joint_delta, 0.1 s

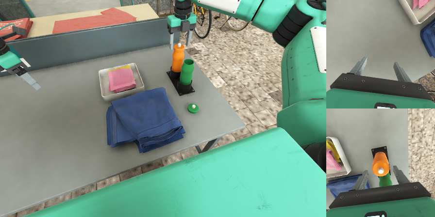R joints 100 42 -94 80 97 -94 38, 682 -291 194, 0 -1 -100, 1 -100 1, 73. L joints 97 51 -89 90 95 -96 -12, 638 330 185, -1 -1 -100, -78 -62 1, 81. Torso joints 562. Base. Camera 125 -23 542, 55 -18 -82, -32 -95 0

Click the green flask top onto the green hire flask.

R511496508492506482494500 B500500500
